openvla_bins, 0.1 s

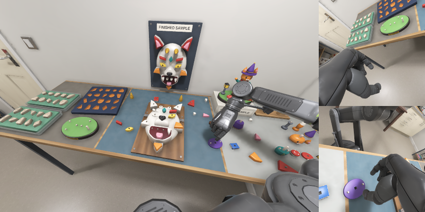R 285 139 540, -1 73 68, -68 49 -54, 25, tips 15 19 124, 15 74 125, 6 44 74, -9 40 66, -21 39 59. L -488 223 227, -1 74 68, 35 64 -69, 24, tips 15 -20 124, 15 -74 125, 6 -44 74, -10 -40 66, -21 -39 59. Base. Camera 550, 1 -74 -68

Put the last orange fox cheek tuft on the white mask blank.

148 134 123 127 139 138 66 128 128 128 128 128 128 128 128 128 128 128 128 128 128 128 128 128 128 128 128 128 65 128 128 128 128 128 128 128 128 128 128 128 128 128 128 128 128 128 128
